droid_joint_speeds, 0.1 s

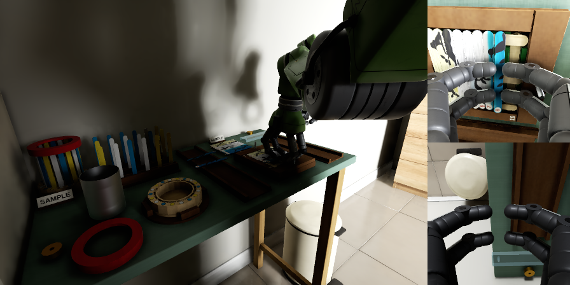R joints 8 -16 57 70 123 144 24, 465 -248 70, 0 0 -100, -2 100 0, 12, tips 18 -14 131, 18 14 130, -18 14 131, -18 -14 130. L joints -40 -34 72 60 33 -114 79, 374 -24 23, 12 1 -99, -99 -3 -12, 6, tips 18 11 130, 18 -11 130, -18 -11 131, -18 11 131. Torso joints 708. Base. Camera -18 440 280, 81 -50 -33, -54 -84 -4

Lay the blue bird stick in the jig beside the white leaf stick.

[0.00, 0.01, 0.00, -0.01, 0.00, 0.00, 0.00, 0.91, 0.000, 0.000, 0.000, 0.000, 0.000, 0.000, 0.000, 0.000, 0.000, 0.000, 0.000, 0.000, 0.00, 0.01, -0.01, -0.01, 0.00, 0.01, 0.00, 0.97, 0.000, 0.020, 0.004, 0.000, -0.020, 0.010, 0.000, -0.025, 0.010, 0.000, 0.025, 0.010, 0.000, 0.000, 0.000, 0.00]
